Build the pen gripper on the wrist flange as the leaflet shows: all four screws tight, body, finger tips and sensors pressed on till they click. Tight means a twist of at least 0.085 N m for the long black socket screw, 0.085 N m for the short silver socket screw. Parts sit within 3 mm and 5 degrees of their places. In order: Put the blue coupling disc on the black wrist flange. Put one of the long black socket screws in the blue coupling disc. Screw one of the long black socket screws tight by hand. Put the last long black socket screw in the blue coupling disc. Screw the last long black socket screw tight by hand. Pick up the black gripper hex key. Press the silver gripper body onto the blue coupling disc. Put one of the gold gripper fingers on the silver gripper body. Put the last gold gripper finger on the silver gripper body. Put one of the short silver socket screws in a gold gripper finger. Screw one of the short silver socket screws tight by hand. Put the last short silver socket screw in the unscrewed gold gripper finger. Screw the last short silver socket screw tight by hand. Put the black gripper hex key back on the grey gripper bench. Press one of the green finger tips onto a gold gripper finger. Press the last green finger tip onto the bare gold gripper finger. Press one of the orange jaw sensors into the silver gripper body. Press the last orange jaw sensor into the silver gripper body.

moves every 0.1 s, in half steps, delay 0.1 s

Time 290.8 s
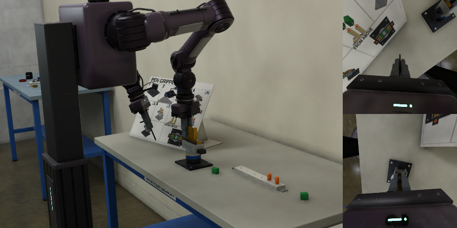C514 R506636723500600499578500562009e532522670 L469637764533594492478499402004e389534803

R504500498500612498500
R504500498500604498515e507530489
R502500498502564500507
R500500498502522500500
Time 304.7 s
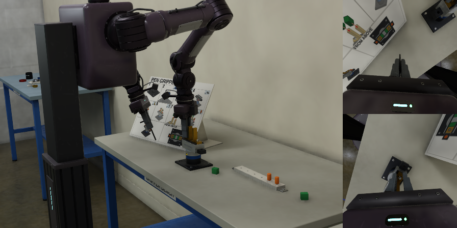C514 R505636723500600500546500589016e531519671 L469637764533594492478499402004e389534803

hold
hold
R500498498502508500500
R500498500502548500500e505510494
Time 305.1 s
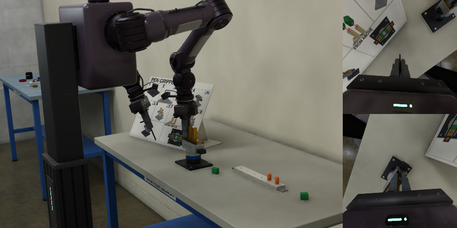C514 R505637722500600500542500591009e531519671 L469637764533594492478499402004e389534803

R502498502500590500500
R504498502500608500500
R504498500500612500500
R504498500500612500500
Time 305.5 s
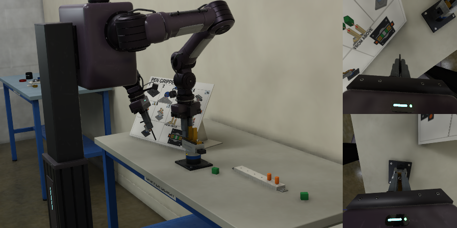C514 R506637723500600499585500553009e533524669 L469637764533594492478499402004e389534803

R504498498500604498514
R504498498502564498507
R502498498502522500500
hold
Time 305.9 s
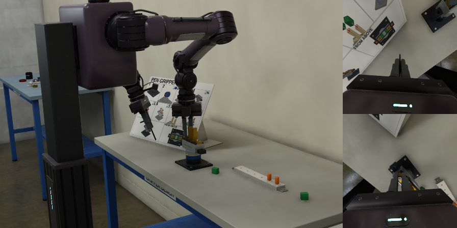C514 R507637723500600500599500486010e535531665 L469637764533594492478499402004e389534803

R496500496500492500500
R494500495500452500500
R494500497500408500500
R494498497500390500500e488460523
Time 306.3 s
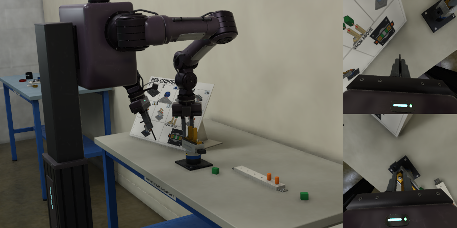C514 R507637723500600500600500499016e535530666 L469637764533594492478499402004e389534803

R492498495500388500500
R495498493500388500500
R495498493500396500484
R496498496500436500500
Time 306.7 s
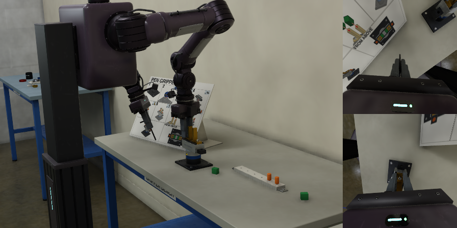C514 R505637723500600500574500567016e532522670 L469637764533594492478499402004e388534803

R498498496500478500500
hold
hold
hold
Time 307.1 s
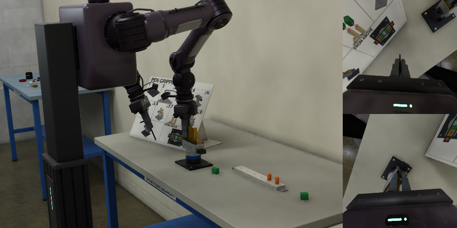C514 R505636723500600499542500591009e531519672 L469637764533594492478499402004e389534803

R500500498502508500500
R502500500502548500500
R502500500500590500500
R504500500500608500500
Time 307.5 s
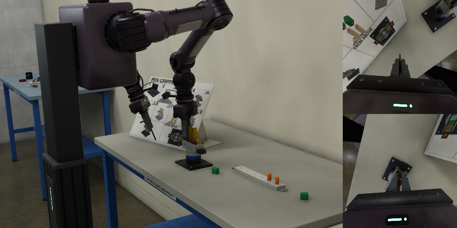C514 R505636723500600500556500583009e532521670 L469637764533594492478499402004e389534803

R504500500500612500500
R504500498500614500500e510534485
R504500498500604500515
R502500498500564498507
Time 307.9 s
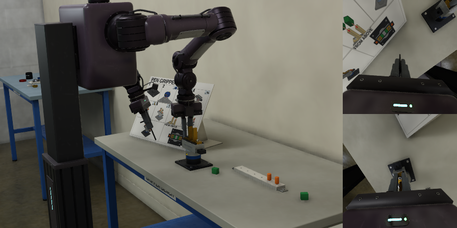C514 R506636723500600500599500513009e534529667 L469637764533594492478499402004e389534803

R502500498500522498500
hold
R498498498
hold
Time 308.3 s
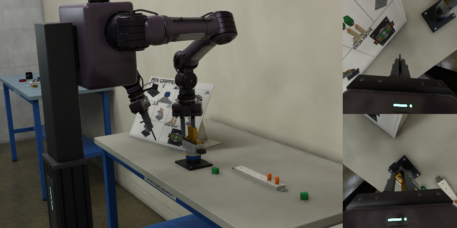C514 R507637723500600500599500484018e535531666 L469637764533594492478499402004e389534803

R498498498502492500500
R496498498502452500500
R494498495500410500500
R494498497500392500500
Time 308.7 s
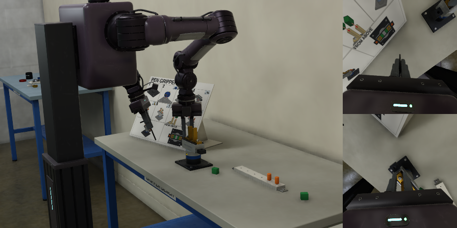C514 R507637723500600500600500500016e535530666 L469637764533594492478499402004e389534803

R492500495500388500500e488462521
R495500493500388500500e486458521
R495498493500396500484
R497498494500436500500
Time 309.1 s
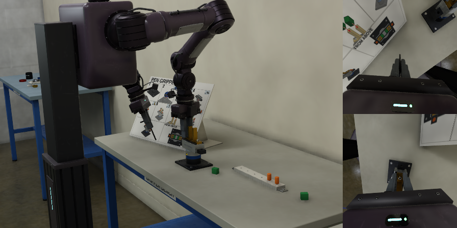C514 R505637723500600500566500575016e532522670 L469637764533594492478499402004e389534803

R500498496500478500500
hold
hold
hold
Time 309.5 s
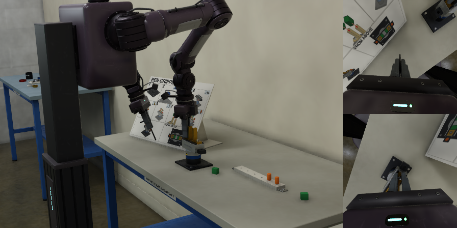C514 R505637723500600500542500591009e531519672 L469637764533594492478499402004e389534803

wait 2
R500498500500536500500
R502498500500572500500
R502498500502584500500
R502498500500584500500
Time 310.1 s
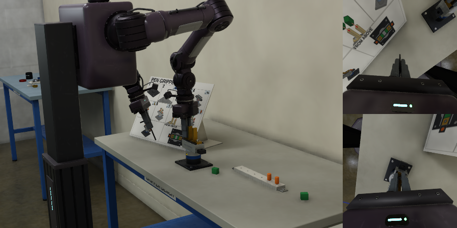C514 R505637723500600499565501576009e532522670 L469637764533594492478499402004e389534803

R502498500500584500500
R504498500500584498500
R504500498500584498500
R504500498500578500500
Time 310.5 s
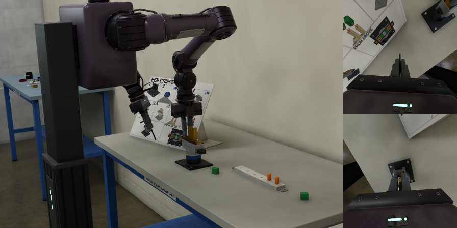C514 R506636723500600500598500522009e534528667 L469637764533594492478499402004e389534803

R502500498500548500500
R500500498500516500500
hold
hold
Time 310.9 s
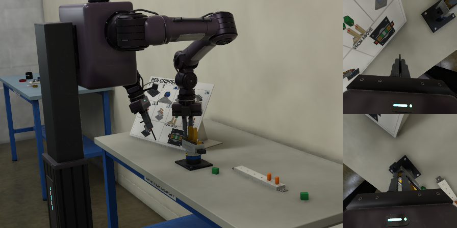C514 R507636723500600499599500485009e535532665 L469637764533594492478499402004e389534803

R500500496500500498514
R500500496502500498509
hold
R500500496500500500500
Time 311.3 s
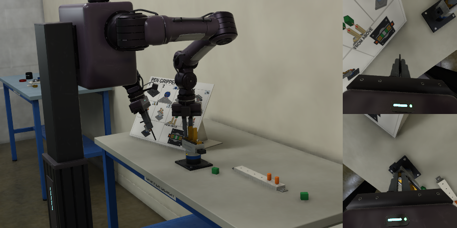C514 R507636723500600500599500484009e535532665 L469637764533594492478499402004e389534803

hold
hold
R498494502
R497488506
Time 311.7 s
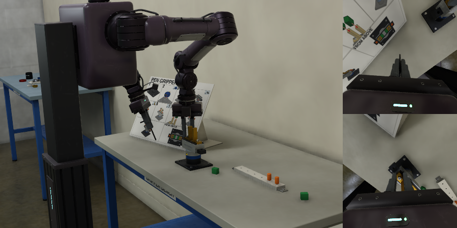C514 R507637723500600500599500484018e535532665 L469637764533594492478499402004e389534803

R503472514502504502500
R505452527504510504500
R510448523505524507508
R516460504509542513500
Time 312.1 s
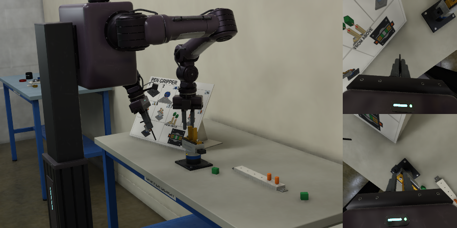C514 R508629728498600502598502479018e535529665 L469637764533594492478499402004e389534803

R518472482510554517500e525504432 L501498494
R519480470510556519500e524508422 L505494490500498500500
R520486466510554521500 L514490483502494502500
R520490462508554523500 L525484470502488504500
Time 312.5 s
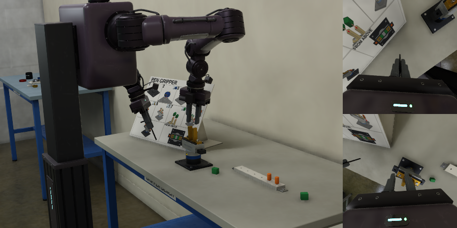C514 R512623725488599512580517443026e540529652 L470637763533594492479499402004e389534803

R520490460505554525500 L534476459501482506500
R520492458503554526500 L541470452501476510500
R521494454503552528500 L543468450503472512500
R521494454501550530500 L541468450503468512500
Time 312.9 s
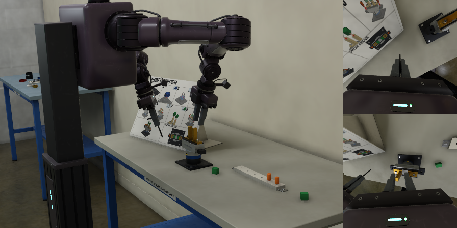C514 R516622717478595522550530419026e542534632 L477632756530595496492499400004e407536807

R521494452499550530500 L541468450501468512500e640492484
R521494454499548532500 L539466452499468512500e628486471
R521492454496548534500 L537466452499468512500e619474462
R521492454494548536500 L537466452499468510500e609458453
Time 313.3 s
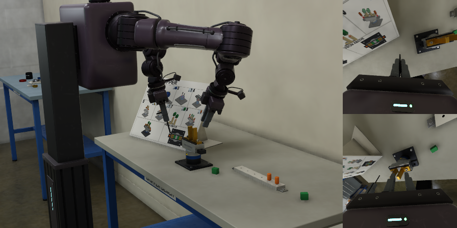C514 R522621706465587534502537407026e539538613 L488624744520598503518499402004e437535804

R521492454494546536500 L539466454497468510500e596448450
R523492454492544537500 L537466454497468512500e578442450
R521492454490542539500 L535468453495468512500e566442447
R523490454490540539500 L535472455495468510500e554454449
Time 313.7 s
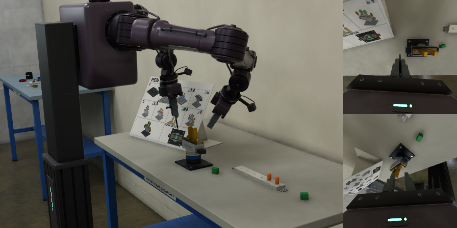C514 R528619696455578543460526412026e534539600 L496617733510599505541500409004e458524793

R523488454488538539500 L535478457495468510500e545468452
R523488452488536541500 L532486459493470509500e537476458
R523486456488532537500 L526500466493474507500e530488463
R520488460489526529500 L516518478495480506500
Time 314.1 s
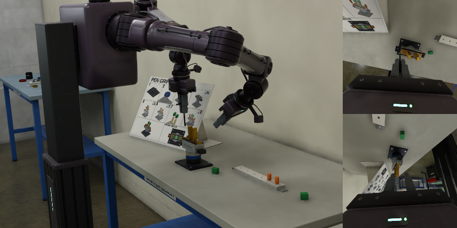C514 R534617685446567552432502427026e529540592 L505613724502600502562500421004e469515782

R515490469492518521500 L507526489496486504500
R510492479494510516500 L500526498
R505494488497504510500 L496518502
R500496496500502504500 L498508502
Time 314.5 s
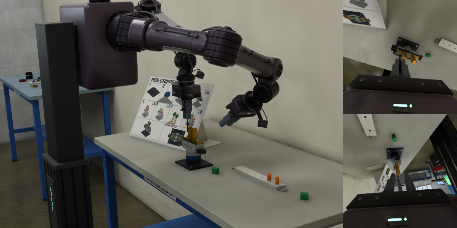C514 R537615679443561555424487436026e528539590 L506619721499600500568501427004e472518779

L498502500
hold
hold
hold
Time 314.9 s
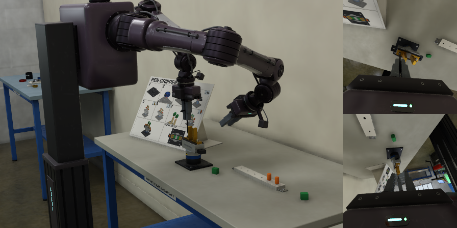C514 R538615678443561555424486436026e528539590 L507619721499600500568500427004e472519779

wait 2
R496498502
R496498504
hold
R496498502
hold
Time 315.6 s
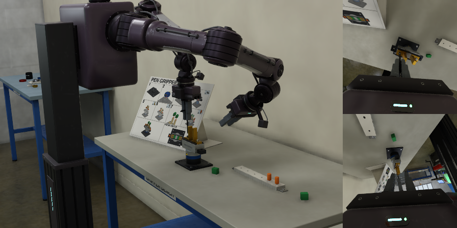C514 R538615678443561555424486436026e528539590 L507619721499600500568500427004e472519779

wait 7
L498502504
L498504504
L498504502
L496504502
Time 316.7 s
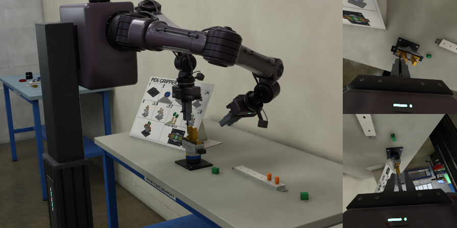C514 R537615679443561555424486436026e528539590 L507620722499600500568500427004e472519779

L496504502
L496504502
L498504500
L498504500500502500500
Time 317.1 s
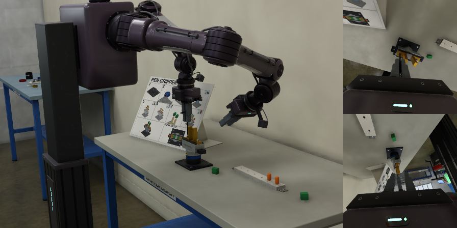C514 R537615679443561555424486436026e528539590 L506621722499600500568500427004e472520779

L496504502500508500500
L496504502500514498500
L498502502500518498500
L498504502500518500500
